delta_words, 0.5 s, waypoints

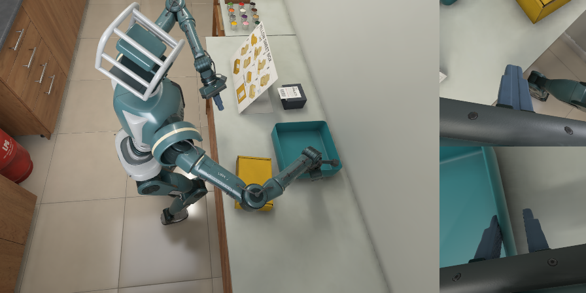R 494 1067 473, 42 91 3, 10 -1 -100, 28. L 60 954 746, 41 78 -47, -76 2 -64, 0. Base. Camera 1142, 5 87 49, 100 -6 0

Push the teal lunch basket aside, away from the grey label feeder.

R right 7 near 88 tipaway 0 close 1 L right 0 B500500500
